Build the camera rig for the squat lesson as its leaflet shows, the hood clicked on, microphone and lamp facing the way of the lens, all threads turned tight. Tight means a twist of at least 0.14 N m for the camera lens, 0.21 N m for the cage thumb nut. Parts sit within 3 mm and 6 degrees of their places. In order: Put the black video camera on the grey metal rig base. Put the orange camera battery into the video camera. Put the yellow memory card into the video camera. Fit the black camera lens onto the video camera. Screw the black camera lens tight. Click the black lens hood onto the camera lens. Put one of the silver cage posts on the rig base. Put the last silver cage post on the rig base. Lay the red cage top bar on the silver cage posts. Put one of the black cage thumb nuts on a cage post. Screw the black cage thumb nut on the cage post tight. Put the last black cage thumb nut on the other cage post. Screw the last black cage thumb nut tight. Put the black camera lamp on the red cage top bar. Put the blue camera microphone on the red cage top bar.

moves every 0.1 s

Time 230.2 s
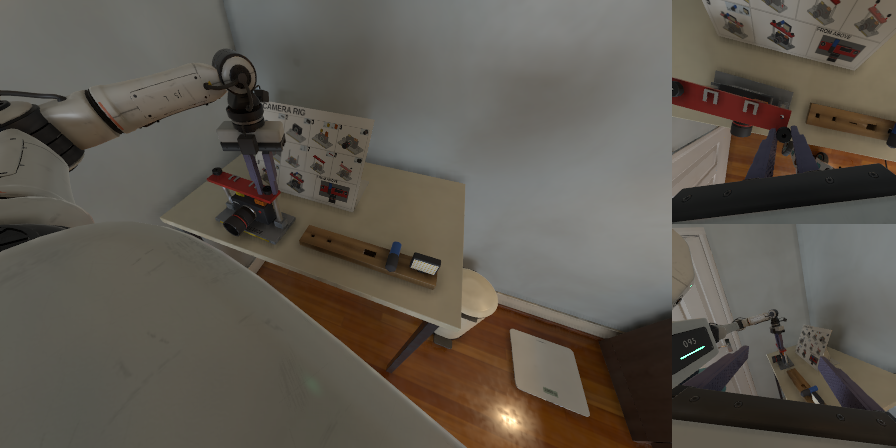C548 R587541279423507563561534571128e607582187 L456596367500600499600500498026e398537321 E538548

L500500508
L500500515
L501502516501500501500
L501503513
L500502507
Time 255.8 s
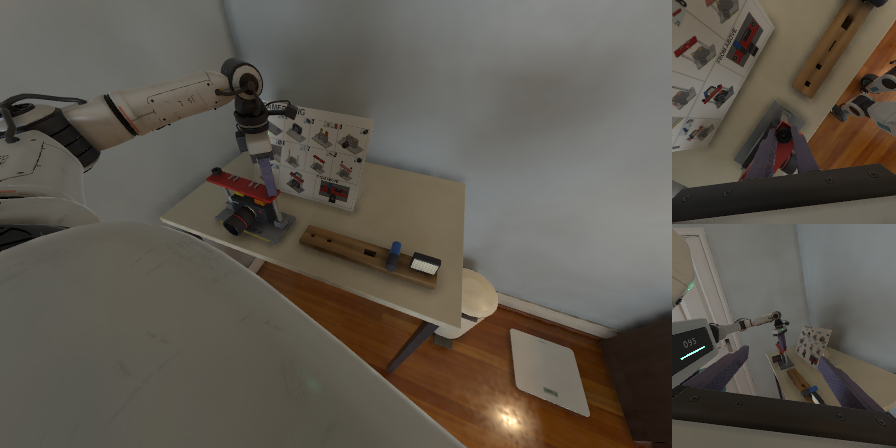C548 R587541279423507563561534571128e607582187 L456600374500600500522500402026e400538324 E538548

L499500500500557500500
L500500500500557501500
L500500500500557501500
L500500500500557501500
L500500500500557500500
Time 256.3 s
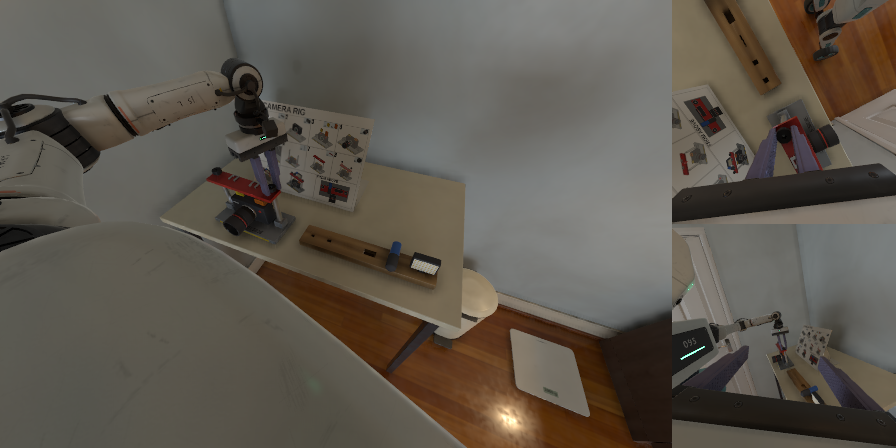C548 R587541279423507563561534571128e607582187 L457600374500600500424501435026e400538324 E538548

L499500500500557500500
L500500500500557501500
L500500500500556501500
L500500500500556501500e501498502
L499500500500551501500
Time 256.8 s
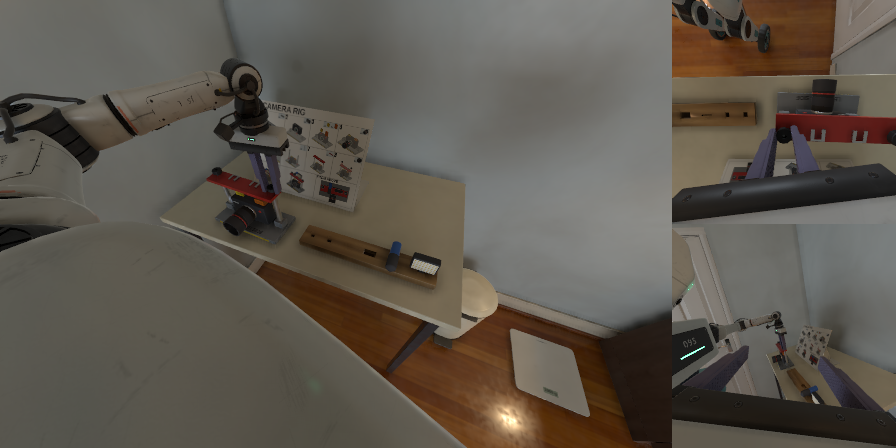C548 R587541279423507563561534571128e607582187 L457600374501600500406501534026e400538324 E538548

L499500500500543501500
L499500499500527501500
L499500499500511501500
hold
L500500500
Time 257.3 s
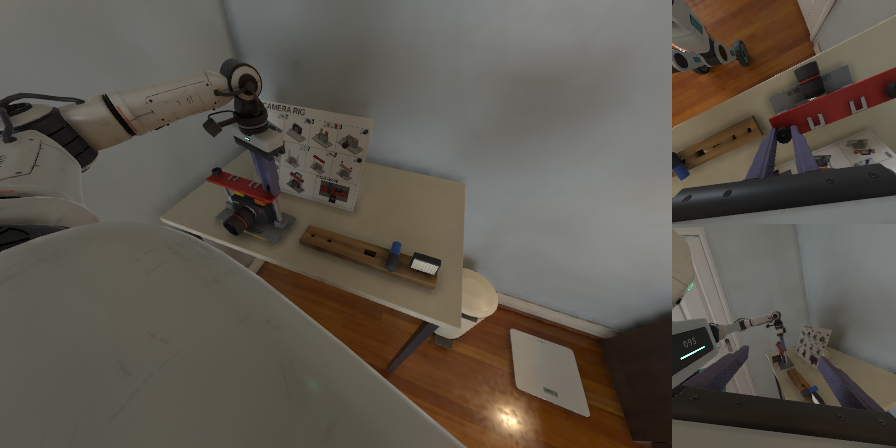C548 R587541279423507563561534571128e607582187 L456600374501600500422500563026e400538323 E538548

L500500500500499501510
L500500500500500501509
hold
hold
hold
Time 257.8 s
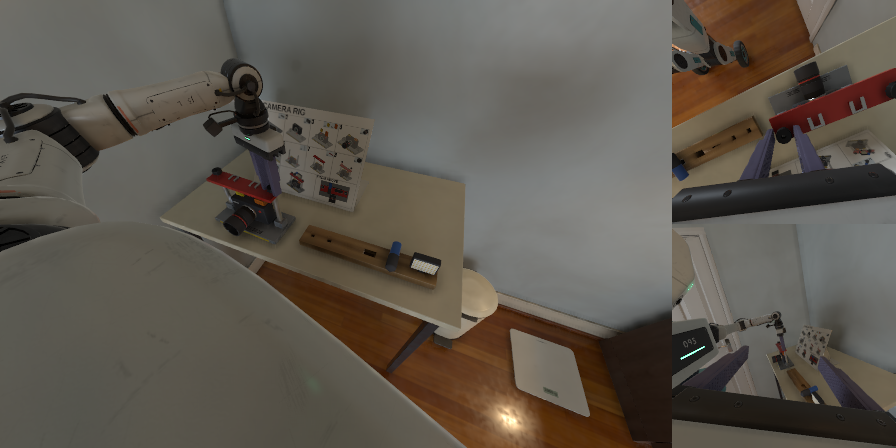C548 R587541279423507563561534571128e607582187 L456600374500600500422500563035e400538324 E538548

hold
L500500500500498500500
L500500500500486500500
L500500500500470500500
L500500500500457500500
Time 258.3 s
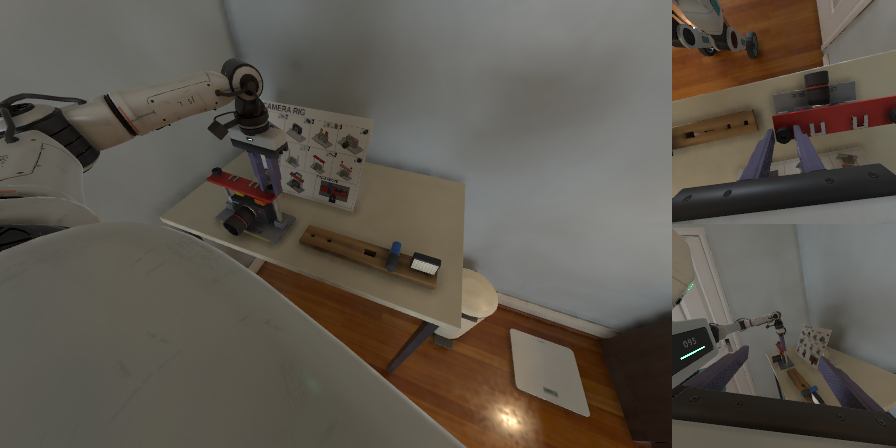C548 R587541279423507563561534571128e607582187 L456600374500600500407500536035e400538324 E538548

L500500501500448500500
L500500501500444500500
L500500500500443500500
L500500499500444500500
L500500500500444500500
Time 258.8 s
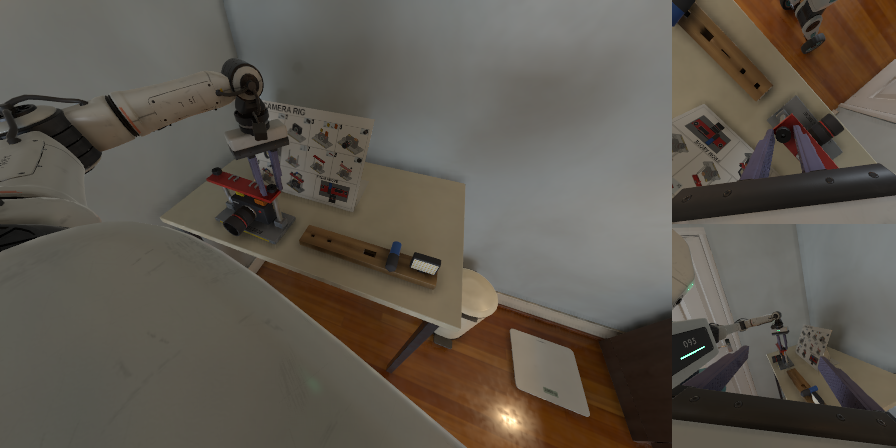C548 R587541279423507563561534571128e607582187 L456600374500600500422500437035e401539324 E538548

L500500500500443500500e500498501
L500500500500443500500
L500500500500443500500
L500500500500443500500
L500500500501444500500
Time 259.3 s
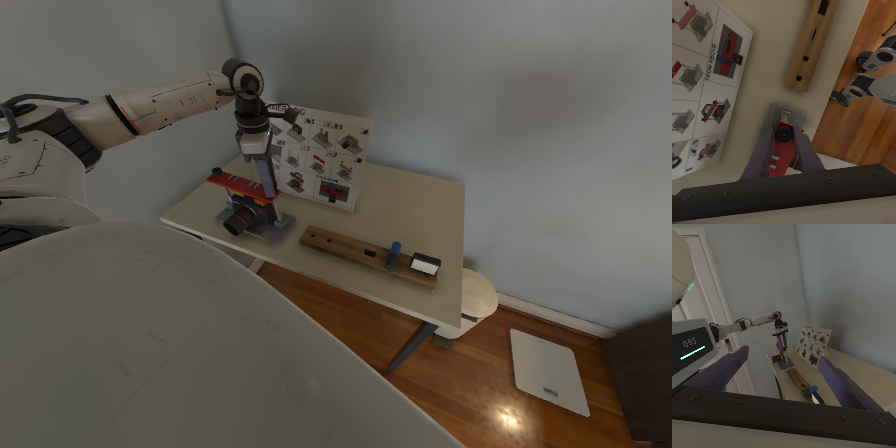C548 R587541279423507563561534571128e607582187 L456600374500600500519500402035e401538324 E538548

L500500500501444500500
L500500500500443500500
L500500500500443500500
L500500500500443500500
L500500500500443500500
